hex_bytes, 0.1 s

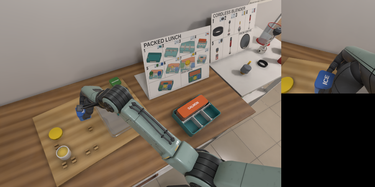R -194 615 354, -40 90 -15, -38 -1 93, 29, tips 19 22 149, 20 88 150, 8 52 79, -13 50 71. Camera 1605, 6 80 59, 100 -8 0

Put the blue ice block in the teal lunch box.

8198017CC800800800DFF8008008008008008008008008008008067F4
